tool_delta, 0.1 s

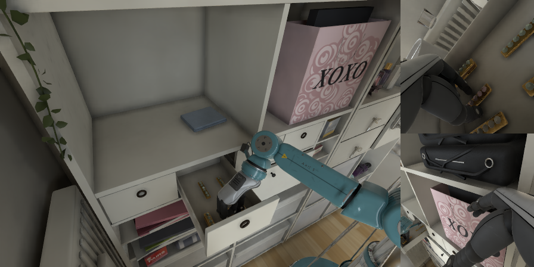R 623 40 602, -52 68 -52, -73 -3 68, 96, tips 15 -12 123, 21 106 124, 4 106 125. L 87 507 303, 9 98 -15, 86 0 50, 14, tips 15 -27 125, 15 -67 125, 6 -43 74. Camera 1580, 0 60 80, 100 0 0

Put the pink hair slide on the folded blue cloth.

R500500500 L499500501500500500492t500494500i500504500m500500500
